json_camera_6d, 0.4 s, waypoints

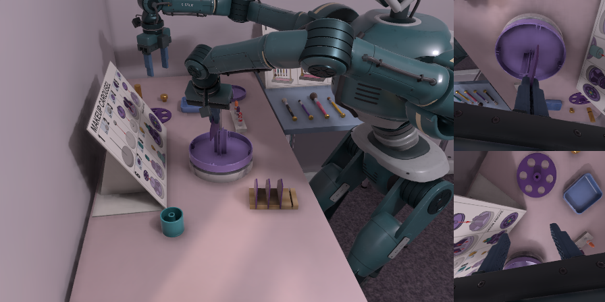R -226 -271 1230, 1 82 58, 50 -50 70, 66. L -33 -90 1023, 11 54 84, -96 -14 22, 2. Base. Camera 1441, 0 -83 -56
{"right": {"position": [-0.226, -0.271, 1.230], "rotation": [-0.866, -0.284, 0.413, 0.501, -0.503, 0.705], "gripper": 0.066}, "left": {"position": [-0.033, -0.090, 1.023], "rotation": [-0.239, 0.831, -0.502, -0.965, -0.143, 0.221], "gripper": 0.002}, "base": [0.000, 0.000, 0.000]}

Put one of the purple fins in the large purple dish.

{"right": {"position": [-0.226, -0.271, 1.230], "rotation": [-0.866, -0.284, 0.413, 0.501, -0.503, 0.705], "gripper": 0.066}, "left": {"position": [-0.032, -0.051, 1.052], "rotation": [-0.239, 0.829, -0.505, -0.965, -0.144, 0.220], "gripper": 0.000}, "base": [0.000, 0.000, 0.000]}
